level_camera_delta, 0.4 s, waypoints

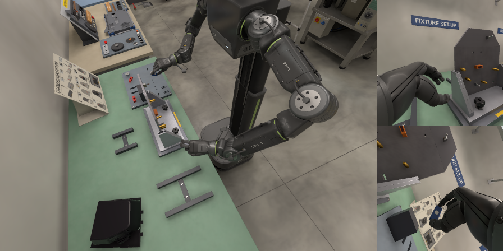R -264 641 829, -78 63 0, -50 -61 -61, 19, tips 14 18 104, 15 60 105, 5 38 53, -9 36 47, -18 35 42. L -75 666 378, -56 62 56, 83 46 32, 30, tips 12 -18 104, 20 -61 106, 5 -61 106, -8 -34 56, -18 -33 50. Base. Camera 1701, -9 82 57, 99 11 0

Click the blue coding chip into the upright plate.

R501499498500498500485t503510498i498490498m500500500r501499500l501499501 L500500501500501499501t500500499m500499499r500500498l500500500 B500500500
